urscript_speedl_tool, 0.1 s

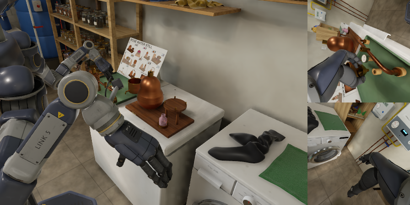R -16 395 341, 4 100 3, 96 -3 -29, 96, tips 15 -12 123, 21 106 124, 4 106 125, -13 107 122, -28 104 102. L -281 610 1279, 39 89 25, -54 0 84, 33, tips 15 -21 124, 24 -69 125, 6 -69 125, -10 -40 58, -21 -40 53. Base. Camera 712, 1 53 85, 100 -2 0

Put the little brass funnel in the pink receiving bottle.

speedl(in_tool([0.000, 0.000, 0.000, 0.00, 0.00, 0.00]), a=5) # right
rq_move(0) # right
set_thumb([0.000, 0.000, 0.000]) # right
set_index([0.000, 0.000, 0.000]) # right
set_middle([0.000, 0.000, 0.000]) # right
set_ring([0.000, 0.000, 0.000]) # right
set_little([0.000, 0.000, 0.000]) # right
speedl(in_tool([-0.045, -0.201, -0.097, 0.00, 0.00, 0.00]), a=5) # left
rq_move(208) # left
set_thumb([0.000, 0.000, 0.000]) # left
set_index([0.000, 0.000, 0.000]) # left
set_middle([0.000, 0.000, 0.000]) # left
set_ring([0.000, 0.000, 0.000]) # left
set_little([0.000, 0.000, 0.000]) # left
set_base([0.000, 0.000, 0.00])
